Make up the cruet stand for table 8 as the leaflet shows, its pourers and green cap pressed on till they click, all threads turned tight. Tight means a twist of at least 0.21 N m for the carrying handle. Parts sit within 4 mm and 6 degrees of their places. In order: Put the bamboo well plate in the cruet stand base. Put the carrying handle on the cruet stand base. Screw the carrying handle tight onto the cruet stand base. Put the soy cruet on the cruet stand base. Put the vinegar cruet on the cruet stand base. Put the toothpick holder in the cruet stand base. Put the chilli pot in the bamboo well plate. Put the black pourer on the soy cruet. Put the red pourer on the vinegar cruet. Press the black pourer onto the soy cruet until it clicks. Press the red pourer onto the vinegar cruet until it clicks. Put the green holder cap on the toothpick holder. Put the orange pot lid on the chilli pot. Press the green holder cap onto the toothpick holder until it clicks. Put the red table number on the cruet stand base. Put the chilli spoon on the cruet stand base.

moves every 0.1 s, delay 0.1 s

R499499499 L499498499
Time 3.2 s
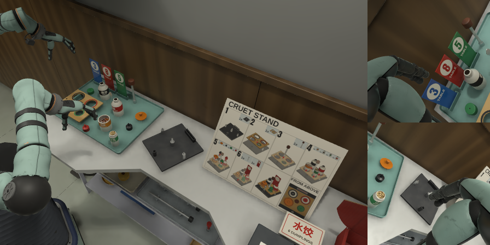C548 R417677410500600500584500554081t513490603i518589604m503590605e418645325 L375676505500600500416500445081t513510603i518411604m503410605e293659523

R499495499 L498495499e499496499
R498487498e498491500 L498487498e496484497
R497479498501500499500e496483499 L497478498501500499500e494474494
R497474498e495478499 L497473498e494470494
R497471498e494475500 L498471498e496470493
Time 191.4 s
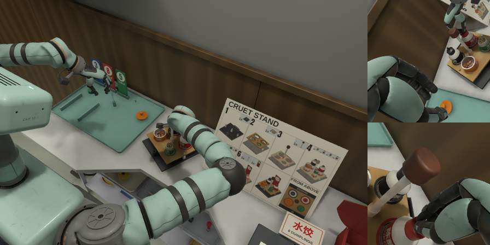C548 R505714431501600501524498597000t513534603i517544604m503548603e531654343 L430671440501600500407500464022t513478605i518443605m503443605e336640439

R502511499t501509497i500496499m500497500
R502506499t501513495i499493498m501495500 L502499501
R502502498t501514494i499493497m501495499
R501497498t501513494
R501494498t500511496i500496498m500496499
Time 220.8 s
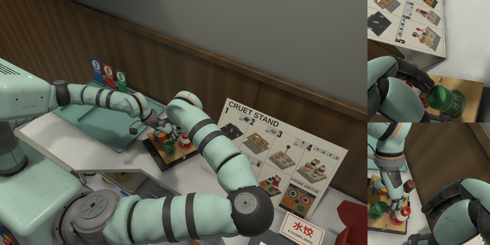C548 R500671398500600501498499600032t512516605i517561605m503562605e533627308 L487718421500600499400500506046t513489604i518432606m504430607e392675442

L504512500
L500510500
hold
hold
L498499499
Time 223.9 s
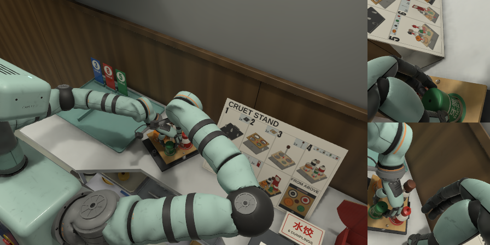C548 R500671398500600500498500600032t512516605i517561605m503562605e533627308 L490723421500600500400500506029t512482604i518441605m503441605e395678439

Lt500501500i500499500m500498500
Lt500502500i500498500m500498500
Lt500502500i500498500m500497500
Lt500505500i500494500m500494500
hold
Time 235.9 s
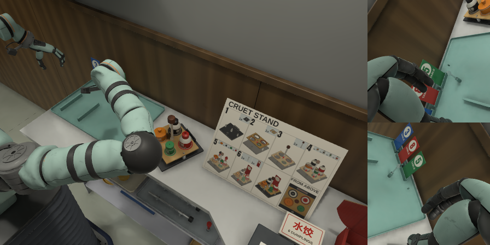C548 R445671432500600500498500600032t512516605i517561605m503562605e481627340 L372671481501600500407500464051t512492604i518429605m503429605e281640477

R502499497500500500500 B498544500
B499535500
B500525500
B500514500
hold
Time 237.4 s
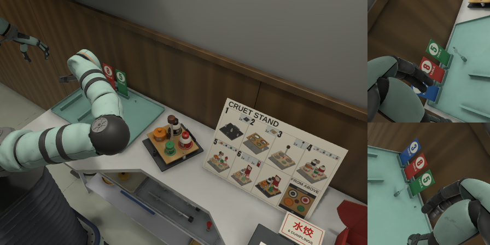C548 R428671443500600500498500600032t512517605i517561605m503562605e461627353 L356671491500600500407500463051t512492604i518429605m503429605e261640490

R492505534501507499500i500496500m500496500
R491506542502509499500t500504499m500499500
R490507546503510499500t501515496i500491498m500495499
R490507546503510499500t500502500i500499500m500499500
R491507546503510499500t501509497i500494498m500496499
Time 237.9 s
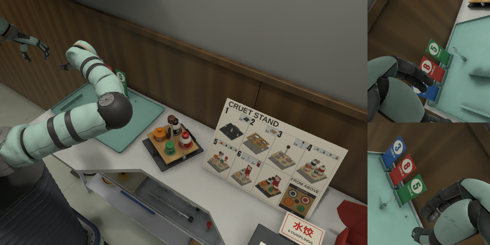C548 R423675467501600503515497599011t513530603i517552604m503555605e459629379 L356671491500600500407500463051t512492604i518429605m503429605e261640490

R490507546504510499500t500493502i500503501m500500501
R490508547504511499500
R491507547503511499500
R491508547503510499500m500501500
R490507547504510499500
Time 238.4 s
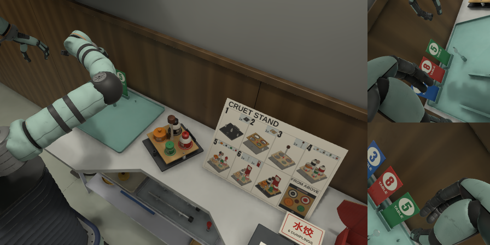C548 R419680491503600506533493594019t513524605i517555605m503555605e450632399 L355671491500600500407500463051t512492604i518429605m503429605e261640490

R490507547504510499500
R491507546503510499500
R492507546503510498500
R492509545504510498500
R493518533503508499500
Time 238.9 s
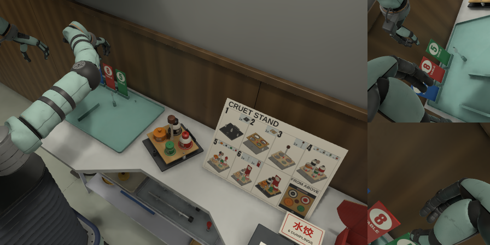C548 R413686521506599510551489585020t513523605i517555605m503556605e422641425 L355671491500600500407500463051t512492604i518429605m503429605e261640490

R496526520502505499500
R499526509
R501520501
R501511497
R501502497501500500500
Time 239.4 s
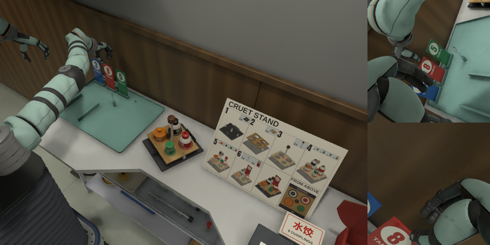C548 R412698526507599511555487583020t513523605i517555605m503556605e412649429 L355671491500600500407500463051t512492604i518429605m503429605e261640490

hold
hold
hold
hold
R501498497
R502498496
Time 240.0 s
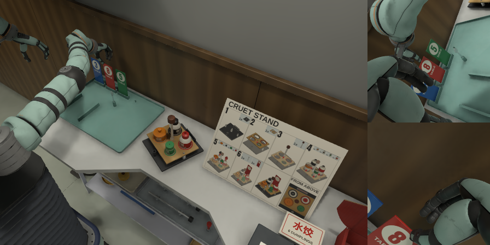C548 R412698527507599511555487583020t513523605i517555605m503556605e412650429 L355671491500600500407500463051t512492604i518429605m503429605e261640490

hold
hold
R500499497
R498504498
R497511499499501500500
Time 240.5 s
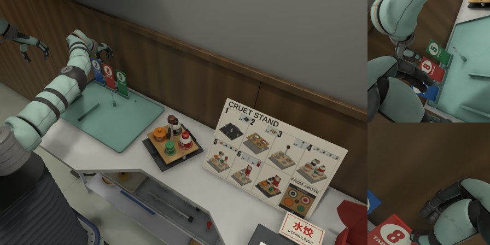C548 R412698526507599511555487583020t513523605i517555605m503556605e414649428 L355671491500600500407500463051t512492604i518429605m503429605e261640490

R497516499
R498517498
R500515497
R500511497
R500505498
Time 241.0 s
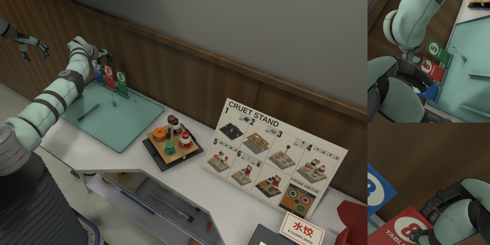C548 R411707526507599510556488582020t513523605i517555605m503556605e410655429 L355671491500600500407500463051t512492604i518429605m503429605e261640490

hold
hold
hold
Rt500509499i501496500m500495500
Rt501510499
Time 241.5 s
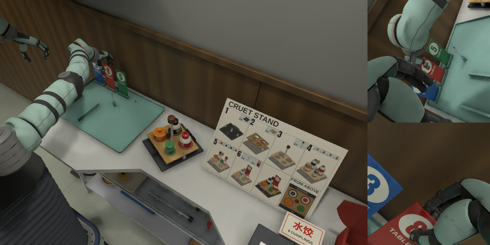C548 R411708527507599510556488582020t513523605i518555605m503556605e409656429 L355671491500600500407500463051t512492604i518429605m503429605e261640490

Rt501510498i500496500m500494499
Rt501510498i500496500m500494498
Rt501509498i500495499m500494498
Ri500494499m500494499
Rt501510497i499494499
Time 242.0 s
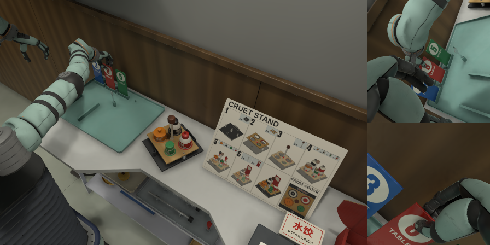C548 R411708527507599510556488582000t514536603i518549605m503548604e409656429 L355671491500600500407500463051t512492604i518429605m503429605e261640490

Rt501512496m501493498
Rt501514494i499492497m501492496
Rt502516492
Rt501516492m501492496
hold
R500496497 Lt501496500i500503500m500503500
R500487497e500491501 Lt501491500i500508500m500508500
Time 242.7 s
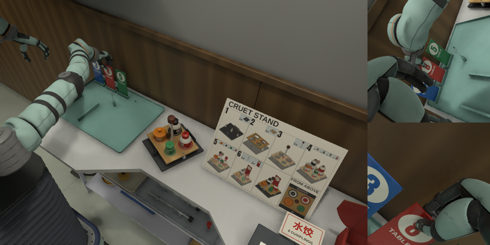C548 R411708526507599510556488582000t514537603i518547605m505547605e409656429 L355671491500600500407500463051t512492604i518429605m503429605e261640490

R501476497 Lt500487500i500512500m500512500
R500465497 Lt500492500i500508500m500509500
R500459495500499500500 Lt500490498i500506499m500503499
R502459485500497499500 Lt500501500i500502500m500501500
R505463475501496500500 L502499498t500499500
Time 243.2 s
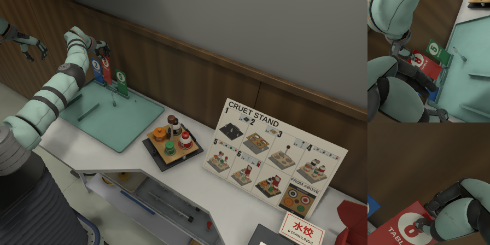C548 R411693525507599510554487583000t515538603i518548606m505547605e413647429 L355671491500600500407500463025t513478604i518442605m503440605e261640490

R508473464501493500500 L511503499500497500500t501485496i500511497m500506499
R510483454500491500500e549480467 L520507500500495500500t500500501i500502500m500501500
R511489449500490501500 L531512500500492500500t500495499i500504499m500502499
R510490449500489501500 L538516501501490500500t501485495i500510497m500506498
R510491450500489500500 L542518502501489500500t500504501i500497501m500501501
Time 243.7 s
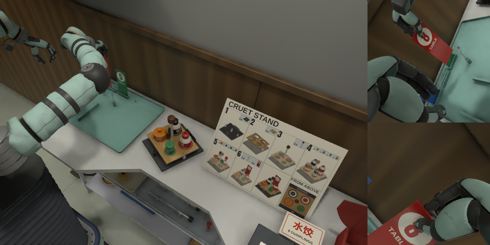C548 R416681501506599514539484591000t515538603i518549606m505547605e443634408 L368677492500600499412500453010t513470602i518450603m503445604e275644495

R510491450500490500500 L543518502501488500500
R509490449500490500500 L544519502501488500500
R509491449500490500500 L544519502501488499500
R510491449500489501500 L543518502501488499500m500499500
R510490450500489501500 L543518502500489499500
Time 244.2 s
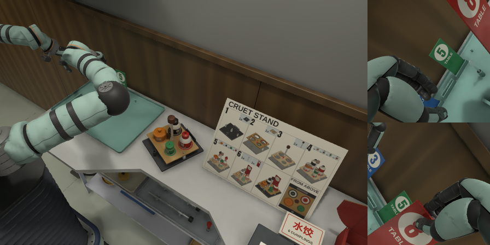C548 R421677477504598517523482596000t515538603i518549606m505547605e456632388 L390687494500600500423499436021t513478605i518444605m503444605e297649496

R509491450500490500500 L544519502501489499500
R509491451500490500500 L543519502501488499500
R509491452500490500500 L542519502501488499500
R507491455500490500500 L539520503501489499500
R505493465500492500500 L528526502501492499500
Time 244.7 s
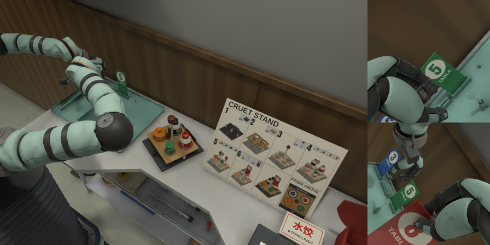C548 R427672450501598519504481598000t515538603i518549606m505547605e462629357 L414698496499600500439499421022t513478605i518444605m503443605e323654490

R503495476499495500500 L516530501500495499500
R500496488499497501500 L506528501
L500521501
L498511500
R499499500 L498502500
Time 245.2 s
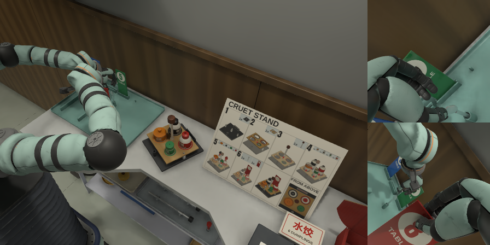C548 R428670442499598519497481598000t515538603i518549606m505546605e461628343 L421712496500600499444499417022t513478605i518444605m503443605e333662483

hold
hold
hold
hold
hold
R497499502 L497498501
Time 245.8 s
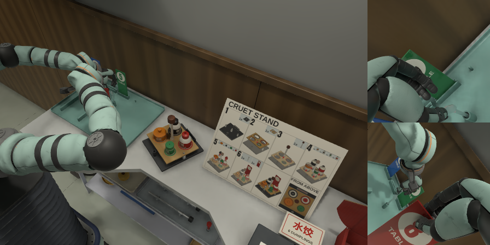C548 R429671441499598519497481598000t515538603i518549606m505546605e461628343 L421713496500600500444500417022t513478605i518444605m503443605e332663483

hold
hold
hold
R498498499 L499504499
L498510499
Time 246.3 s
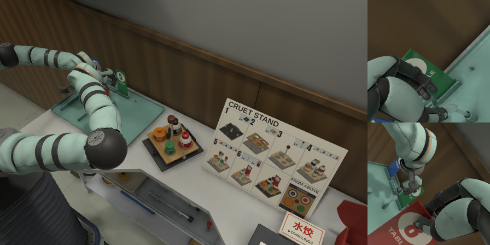C548 R428671442499598519497481598000t515538603i518549606m505546605e461628344 L421713497500600500444500417022t513478605i518444605m503443605e332663483

L498514499500500501500
L498516500
L499513500
L499509499
L498504499
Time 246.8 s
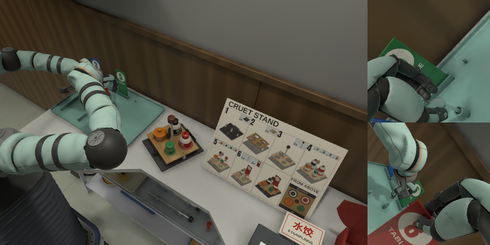C548 R428671442499598519497481598000t515538603i518549606m505546605e461628344 L421721497499600500444499417022t513478605i518444605m503443605e333667482

hold
hold
Lt501493500i500504500m500505500
Lt500494500i501504500m500504500
Lt500493500i501504500m500504501
Lt500492499i500504500m500504500
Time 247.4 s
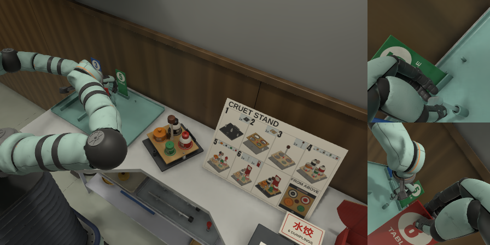C548 R428671442499598519497481598000t515538603i518549606m505546605e461628344 L420722496499600500444499417015t513474605i518446605m503446605e333668482

Lt501493499i500504500m500504500
Li500504500m500505500
Li500505500m500504500
Lt500498500i499505499m500504499
Lt500496499i499507498m501505498
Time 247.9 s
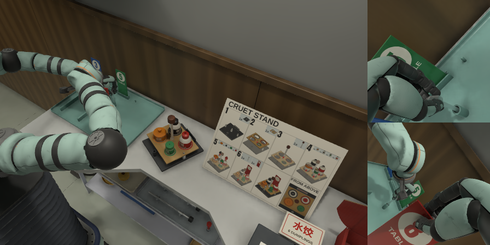C548 R428671442499598519497481598000t515538603i518549606m505546605e461628344 L420722496499600500444499417003t514467604i518451606m503452606e333668482

Lt500493499m501506498
Lt500491498i499506498m501506497
Lt500488496m500506497
L499497500t499489496
L499487500
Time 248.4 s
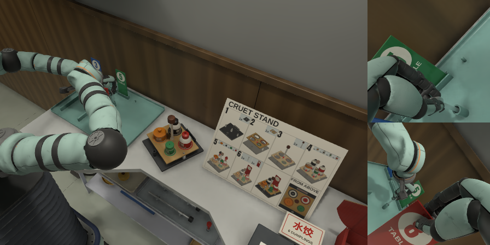C548 R428671442499598519497481598000t515538603i518549606m505546605e461628344 L420722496499600500444499417001t514467605i517454605m504455605e333668482

L498474499
L496464499
L491459498500502500500e493477509
L480459498500505500500
L467463497500508500500
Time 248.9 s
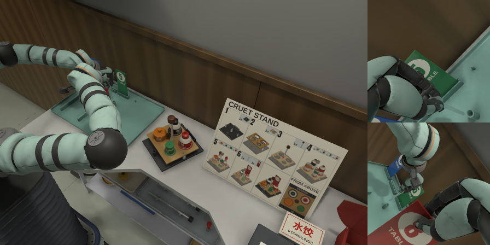C548 R428671442499598519497481598000t515538603i518549606m505546605e461628344 L419708496499600500443499418000t513467605i517453606m503455605e331660485

L458470496500511500500
L453474496500512500500
L451476496500512500500
L451476495499512501500
L452476495499513501500
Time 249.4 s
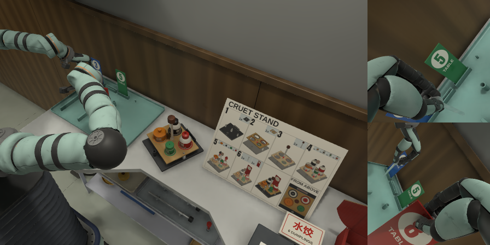C548 R428671442499598519497481598000t515538603i518549606m505546605e461628344 L395691494501600501426501432000t513467605i517453606m503455605e302651496

R499498499500500499500 L452476495499513501500
L451476496500512501500
L451476496500512501500
L453477495499513500500
L456478495499512500500
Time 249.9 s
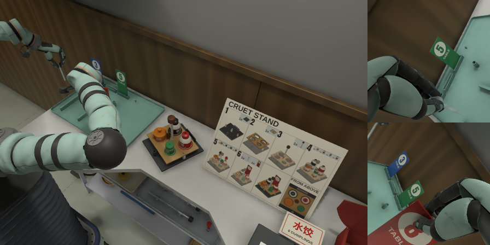C548 R428671442499598519497481598000t515538603i518549606m505546605e461628344 L371679492500600501414501449000t513467605i517453606m503455605e278645495

L465482496499509501500
L475487497499506501500
L487493499
L496497500500501501500
hold
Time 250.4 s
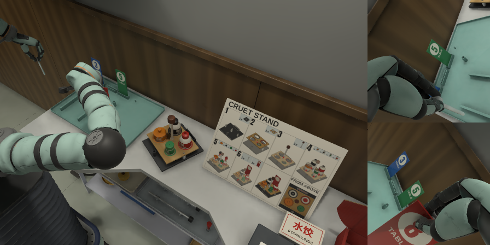C548 R428671442499598519497481598000t515538603i518549606m505546605e461628344 L355671490501600500407501462000t513467605i517453606m503455605e261640489

hold
hold
hold
hold
L500499498
hold
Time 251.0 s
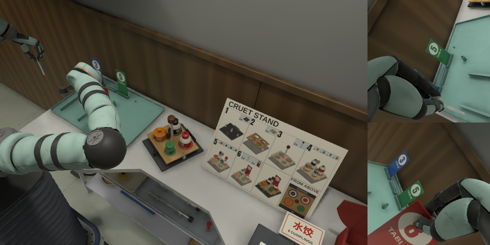C548 R428671442500598519497481598000t515538603i518549606m505546605e461628344 L355671490500600501407500463000t513467605i517453606m503455605e261639489

hold
hold
B500498500
B499491500
R500499499 B498480500
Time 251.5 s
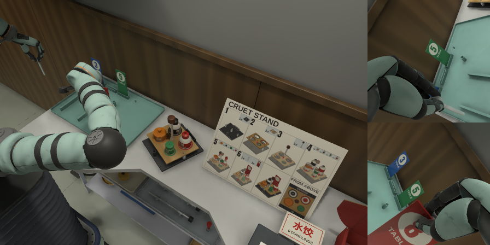C548 R428670442500598518497482598000t515538603i518549606m505546605e462628343 L356671490500600500407500463000t513467605i517453606m503455605e262639489

B497469500
B496460500
B495452501
B494446501
B494441500
